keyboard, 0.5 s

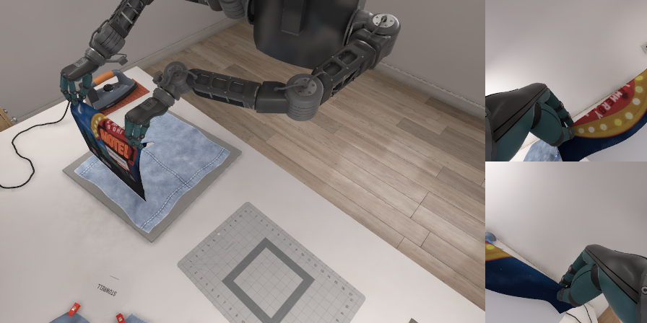R -531 667 804, -30 88 -36, -56 -47 -68, 0, tips 16 36 125, 21 51 126, 4 50 126, -13 47 122. L -306 672 631, -30 88 -37, 56 47 68, 0, tips 15 -37 124, 21 -52 125, 4 -53 125, -13 -47 122. Base. Camera 986, 1 77 64, 100 -1 0

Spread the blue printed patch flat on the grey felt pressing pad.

R> d2 s14 k1 q2 j1 L> d7 s8 q1 x1
